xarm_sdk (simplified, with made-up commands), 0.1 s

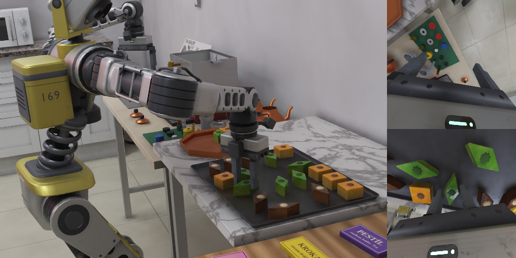R 300 -390 33, 0 0 -100, 33 -94 0, 39. L 340 301 221, 0 0 -100, -59 81 0, 110. Base. Camera -363 -1350 528, 46 84 -29, 86 -50 -7
right.set_servo_cartesian([299.9, -390.2, 33.3, -179.8, 0.1, 19.1])
right.set_gripper_position(300)
left.set_servo_cartesian([339.7, 300.6, 220.6, -179.8, 0.0, -143.8])
left.set_gripper_position(850)
base.move(0.0, 0.0, 0.0)

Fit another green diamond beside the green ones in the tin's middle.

right.set_servo_cartesian([299.6, -390.3, 34.1, -180.3, 0.0, 19.1])
right.set_gripper_position(176)
left.set_servo_cartesian([339.5, 300.8, 220.6, -179.8, 0.0, -143.8])
